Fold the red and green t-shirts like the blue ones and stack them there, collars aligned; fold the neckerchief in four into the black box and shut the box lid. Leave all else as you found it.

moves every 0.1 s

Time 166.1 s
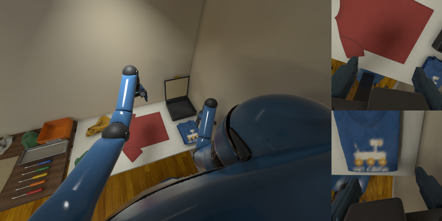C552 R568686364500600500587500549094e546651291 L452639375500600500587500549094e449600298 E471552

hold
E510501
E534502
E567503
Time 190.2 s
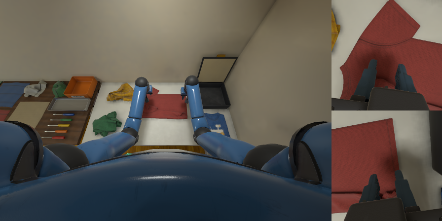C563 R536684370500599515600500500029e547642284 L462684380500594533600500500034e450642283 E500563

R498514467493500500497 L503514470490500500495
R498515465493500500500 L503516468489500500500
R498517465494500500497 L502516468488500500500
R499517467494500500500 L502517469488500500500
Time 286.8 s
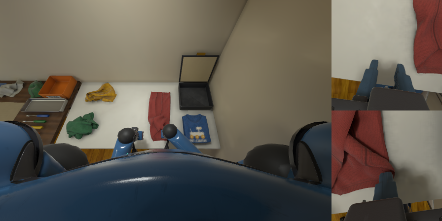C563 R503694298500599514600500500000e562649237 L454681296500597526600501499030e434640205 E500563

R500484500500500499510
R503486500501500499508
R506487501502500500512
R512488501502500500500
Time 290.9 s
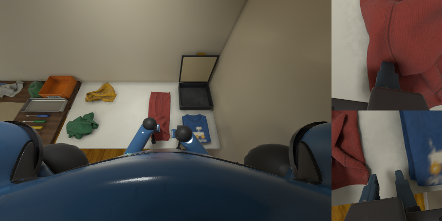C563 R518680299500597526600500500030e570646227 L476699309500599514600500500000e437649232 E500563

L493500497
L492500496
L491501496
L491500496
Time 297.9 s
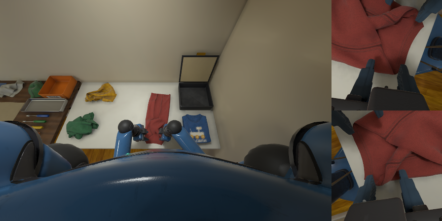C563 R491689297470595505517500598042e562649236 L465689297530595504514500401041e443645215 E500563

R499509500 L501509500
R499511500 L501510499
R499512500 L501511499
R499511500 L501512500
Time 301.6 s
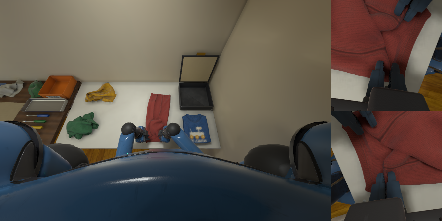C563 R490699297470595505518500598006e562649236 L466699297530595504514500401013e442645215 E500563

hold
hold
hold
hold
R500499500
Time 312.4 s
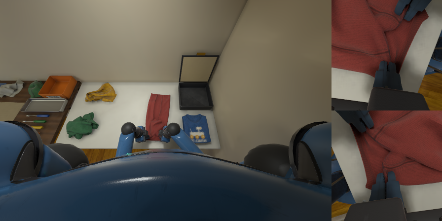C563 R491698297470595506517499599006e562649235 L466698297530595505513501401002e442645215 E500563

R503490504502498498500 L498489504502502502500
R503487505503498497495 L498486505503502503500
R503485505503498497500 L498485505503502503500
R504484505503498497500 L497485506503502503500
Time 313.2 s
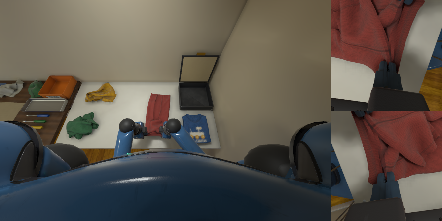C563 R494685302477596513510489599004e560650238 L464685302523597512506511401002e441645217 E500563

R504489504502498497500 L498489504502502502500
R503492503502499498500 L498492503502501502500
R502495502501499498500 L498495502501501502500
R502497500
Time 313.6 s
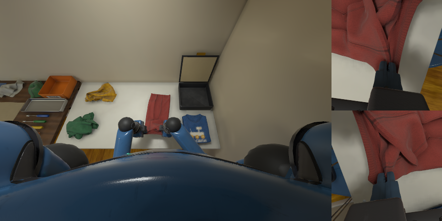C563 R495681303479597515507487599004e559650239 L464682303521597514503514401002e441646218 E500563

L499499500
hold
R501501500
R501501500501500500500
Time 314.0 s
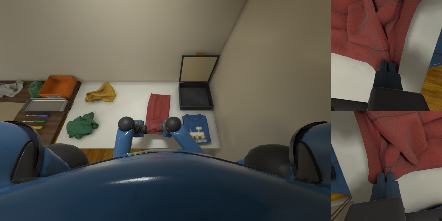C563 R495681303479597515507487599004e559650239 L464681303521597514503514401002e441646218 E500563

R501498502502500500500 L499498502501500500500
R502495503502500499500 L499495504503500500500
R502492506504501499500 L500492507505501501500
R501489509506501499500 L500489509506501501500
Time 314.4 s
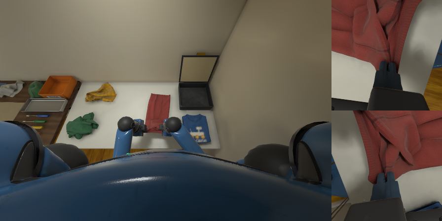C563 R495679305479596519508483598004e559650239 L464679305521596518502518402002e441646218 E500563

R501486511508501499500 L500486513507501500500
R502485513509502499500 L501484515509501500500
R503484515509502499500 L502483517509502500500
R502483517509501499500 L502483518509502500500
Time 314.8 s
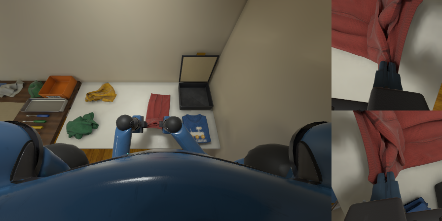C563 R495672311480593532510469595004e558650240 L465672312523593530500531405002e441646220 E500563

R502484518508501499500 L501484519508501500500
R502486517507502499500 L501486519507501501500
R502489517506502499500 L501489519506501501500
R502491517504501500500 L501491519504501500500
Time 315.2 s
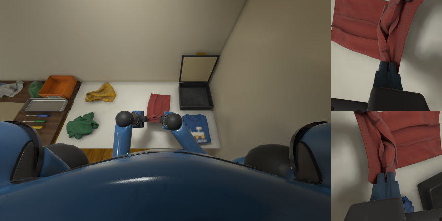C563 R496666319481589541511461591004e556650243 L466666320523590538498540408002e441648226 E500563

R502494517502501500500 L501494518
R502496517 L501496518
R503497518 L501497518
R502497518 L501497519500501501500
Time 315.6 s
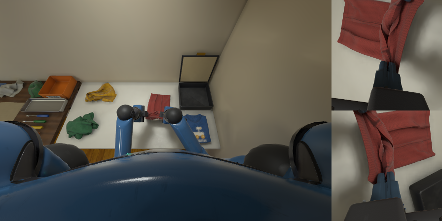C563 R496664326481589542512460591004e552650247 L466664328523589539498540408002e443649234 E500563

R502498518499501499500 L501498520
R503498519 L501498520499500500500
R503498520 L501498520499500500500
R502498520500501500500 L501498520
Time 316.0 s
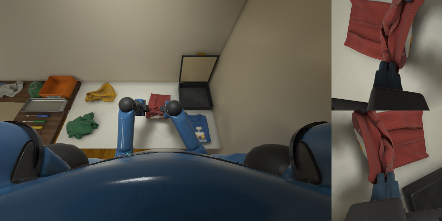C563 R497663335482589541513461591004e548650253 L467663337523590538497539408002e444650245 E500563

R502499520499501500500 L500498520
R503499520 L500498520499500500500
R503499520499500500500 L501499520
R502499519499500500500 L501500520499500501500
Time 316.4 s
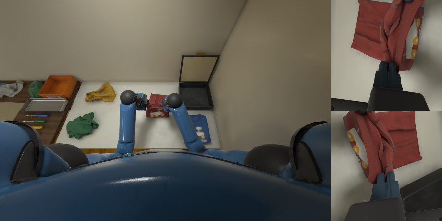C563 R498663343482590539513463592004e544649259 L468663346524590536497538408002e446650254 E500563

R503501519498501500500 L501501519498500501500
R503502520498500500500 L501502519497500500500
R503505521497500500500 L501505520496500500500
R502507520495500500500 L501507521495500501500
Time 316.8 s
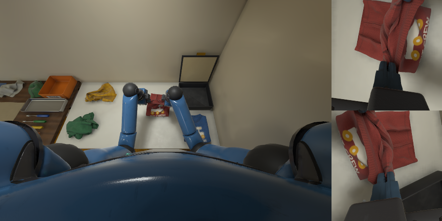C563 R498664351481591536514466593004e542647267 L468664353524592532497534406002e447648264 E500563

R502508521494500500500 L501508521495500501500
R503510521494500500500 L501510521494500501500
R503511520493501500500 L501511520493500501500
R503511520493501500500 L501512519493500501500
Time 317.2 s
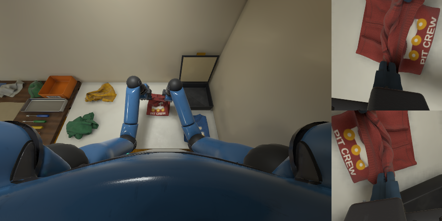C563 R499669361481595526514477596004e539644276 L469669363523595522496523403002e448645276 E500563

R502512519493500500500 L500512519493500501500
R502513518493500500500 L500512518493500501500
R502512517493500501500 L500512517493500501500
R503511516493500501500 L500512515493500501500
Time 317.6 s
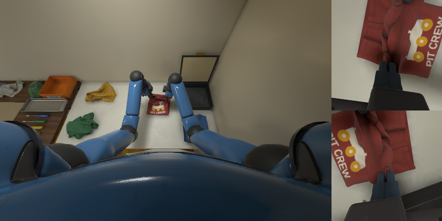C563 R500674369480597515514488598004e538640286 L470674371522597511496513401002e449641286 E500563

R503512514493500500500 L500512514493499501500
R502513514493500500500 L500512514493499501500
R502514514493500500500 L500514515493500501500
R502514515492501500500 L500515515492500501500
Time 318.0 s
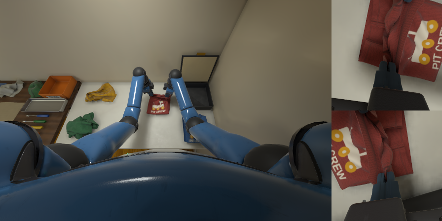C563 R500680375480598504514498599004e536634296 L470680377521598501496501400002e450635297 E500563

R502515514492501500500 L500515514492500501500
R502515513493500501500 L500515513493500501500
R502515512493500501500 L500515512493500501500
R502514511493500500500 L499514511493500501500
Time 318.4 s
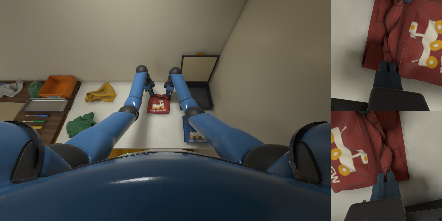C563 R501687381479597493514510599004e535625306 L471687383520597489496490401002e451625308 E500563

R502512510494500500500 L499512510494500501500
R502510508495500500500 L499510508495500501500
R501507505497500500500 L499507505497500501500
R501504503498501500500 L499504502498500500500
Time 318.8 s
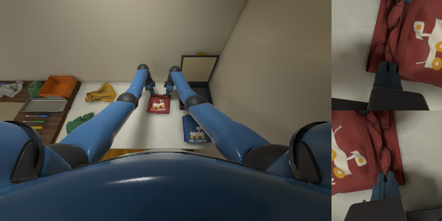C563 R501691383478597487514517598004e533614316 L471691386519597483496483402002e452613318 E500563

R502502501
hold
hold
hold
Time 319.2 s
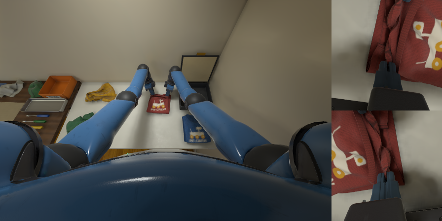C563 R501691384478597486514517598004e533612318 L471691386520596482496483402002e452612320 E500563

R500502501499500500510 L499502501500500501510
R500503502499500500505 L500503502500500501507
R500502503500500500500 L500502503
R500502503501500500509 L500501504
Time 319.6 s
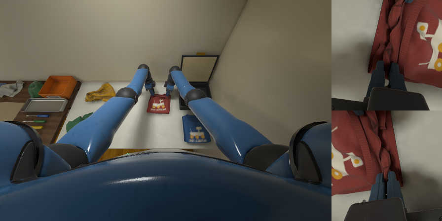C563 R501692385478597486514518597007e533608320 L471692387519597482496483402009e452608322 E500563

R499500505 L500500505501500500500
R500500505502500500510 L500500505502500500508
R500499506504500500500 L500500505504500500500
R500500504505500500505 L500499505505500500513
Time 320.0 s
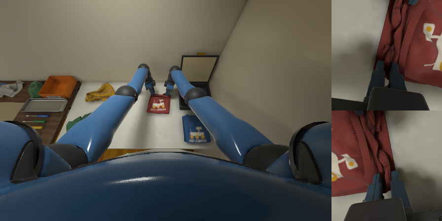C563 R501692387478597490514513598022e533607321 L471692389519597486496487401019e452606323 E500563

R500498505506500500500 L500499504505500500500
R500498504506500500500 L500498505506500500500
R500496504506500500500 L500497504507500500500
R501494503507500499503 L500494503507500500503
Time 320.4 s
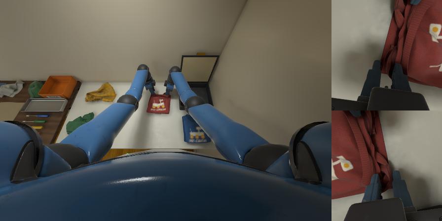C563 R501691389478598499514504599025e534615315 L471691391519598496496496400025e452615317 E500563

R501490503508500500500 L499490502508500500500
R502487502509500500500 L498486503509500500500
R503484502510500500500 L498484502509500499500
R502484502509500500503 L498483502509500499503
